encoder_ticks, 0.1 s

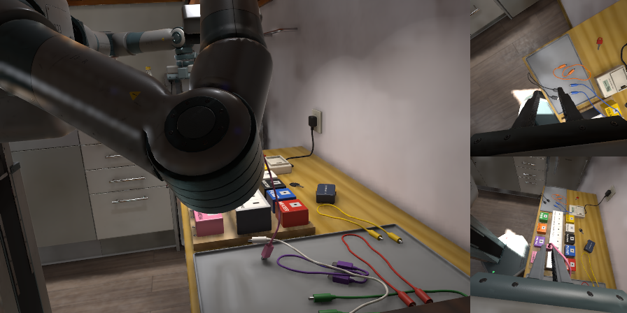R joints 57 42 -28 134 103 -97 -6, 433 -124 343, 1 61 -79, 100 -1 0, 14. L joints 97 89 -96 127 -89 91 -73, 397 491 213, -1 0 -100, 94 -35 -1, 46. Torso joints 711. Base. Camera 334 -862 400, 16 95 -26, 98 -18 -6
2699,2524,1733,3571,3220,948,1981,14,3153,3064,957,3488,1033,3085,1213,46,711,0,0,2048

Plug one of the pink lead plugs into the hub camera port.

2702,2582,1784,3602,3301,949,1990,0,3153,3064,957,3488,1033,3085,1213,45,711,0,0,2048
